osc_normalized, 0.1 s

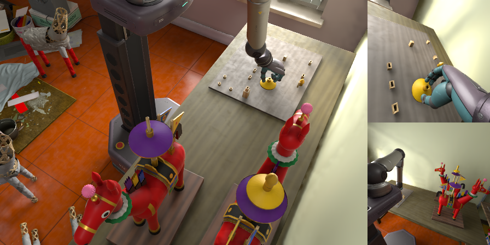R 449 318 723, 0 -1 -100, 63 78 -1, 32, tips 15 23 125, 24 70 125, 6 70 126, -10 40 66, -21 39 59. Base. Camera 734 -622 1672, -37 45 -81, 77 63 0

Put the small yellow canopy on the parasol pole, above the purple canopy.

[0.000, 0.000, 0.000, 0.000, 0.000, 0.000, 0.56, 0.000, 0.000, 0.000, 0.000, 0.000, 0.000, 0.000, 0.000, 0.000, 0.000, 0.000, 0.000, 0.000, 0.000, 0.000, 0.000, 0.000, 0.000]
